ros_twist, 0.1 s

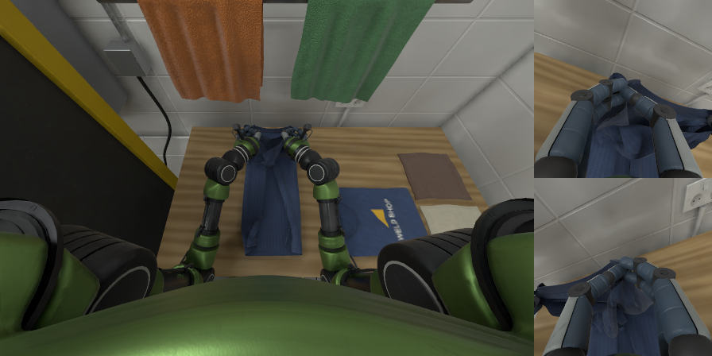R 580 -101 1026, 93 -1 -37, -11 -96 -25, 0, tips 0 -6 144, 12 4 146, -12 8 146. L 579 68 1025, 93 0 -38, 10 -96 26, 0, tips 0 5 145, 12 -4 146, -12 -4 145. Base. Head 0 62. Camera 97 -1 1550, 47 0 -88, 0 -100 0

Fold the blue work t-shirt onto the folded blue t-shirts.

right_twist: {linear: {x: 0.041, y: 0.006, z: 0.001}, angular: {x: 0.00, y: 0.00, z: 0.00}}
right_gripper: {position: 0.000}
right_thumb: {thumb_x: 0.000, thumb_y: 0.000, thumb_z: 0.000}
right_index: {index_x: 0.000, index_y: 0.000, index_z: 0.000}
right_middle: {middle_x: 0.000, middle_y: 0.000, middle_z: 0.000}
left_twist: {linear: {x: 0.042, y: 0.004, z: 0.000}, angular: {x: 0.00, y: 0.00, z: 0.00}}
left_gripper: {position: 0.000}
left_thumb: {thumb_x: 0.000, thumb_y: 0.000, thumb_z: 0.000}
left_index: {index_x: 0.000, index_y: 0.000, index_z: 0.000}
left_middle: {middle_x: 0.000, middle_y: 0.000, middle_z: 0.000}
cmd_vel: {linear: {x: -0.040, y: 0.002}, angular: {z: 0.00}}
head: {pan: 0.00, tilt: 0.00}
